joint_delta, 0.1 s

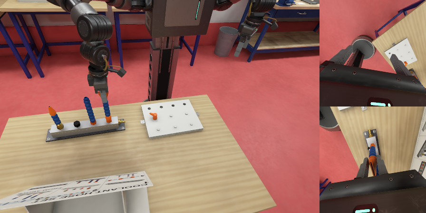R joints 118 56 -130 97 -72 13 41, 499 -474 206, 0 0 -100, 100 -4 0, 24. L joints 138 26 -125 125 -57 29 -139, 430 197 338, 0 0 -100, 60 -80 0, 110. Torso joints 774. Base. Camera 1070 -437 729, -65 25 -72, 28 96 8

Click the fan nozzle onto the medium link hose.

R502500501501498500501518 L500501500501500499500500 B500500500
